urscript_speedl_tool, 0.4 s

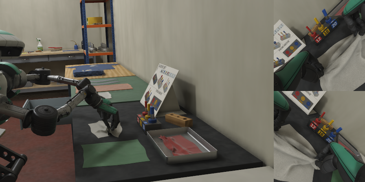R -149 486 1607, 3 100 1, 96 -3 29, 0, tips 16 38 123, 21 51 126, 5 52 125, -13 47 122, -28 49 110. L -191 491 1795, 3 100 0, -100 3 -6, 0, tips 15 -33 124, 22 -46 124, 3 -47 125, -13 -47 121, -27 -49 109. Base. Camera 526, -1 19 98, 100 5 0

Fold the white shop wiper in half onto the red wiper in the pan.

speedl(in_tool([0.000, 0.002, -0.062, 0.00, 0.00, 0.00]), a=5) # right
rq_move(255) # right
set_thumb([0.000, 0.000, 0.000]) # right
set_index([0.000, 0.000, 0.000]) # right
set_middle([0.000, 0.000, 0.000]) # right
set_ring([0.000, 0.000, 0.000]) # right
set_little([0.000, 0.000, 0.000]) # right
speedl(in_tool([0.001, -0.004, -0.078, 0.00, 0.00, 0.00]), a=5) # left
rq_move(255) # left
set_thumb([0.000, 0.000, 0.000]) # left
set_index([0.000, 0.000, 0.000]) # left
set_middle([0.000, 0.000, 0.000]) # left
set_ring([0.000, 0.000, 0.000]) # left
set_little([0.000, 0.000, 0.000]) # left
set_base([0.000, 0.000, 0.000])
